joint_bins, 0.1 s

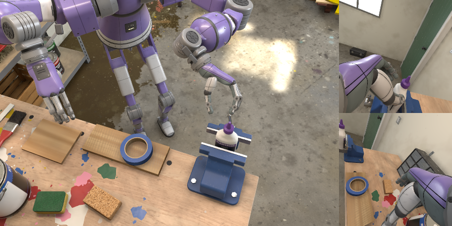R joints 9 112 42 111 96 -71 37, 482 -319 1163, 0 0 -100, 100 0 0, 96, tips 15 -12 123, 21 106 124, 4 106 125, -13 107 122. L joints 111 30 -74 101 25 -93 141, 672 86 1107, 71 -37 -60, -47 -88 -1, 44, tips 15 -16 124, 21 -75 125, 4 -76 125, -13 -78 121. Torso joints 408. Camera 1063 -197 1793, -54 17 -83, 40 91 -7

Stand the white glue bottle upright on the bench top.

128 128 128 128 128 128 128 255 128 128 128 128 128 128 128 128 128 128 128 128 128 128 129 126 127 129 128 122 127 129 128 128 127 128 128 128 128 128 128 128 128
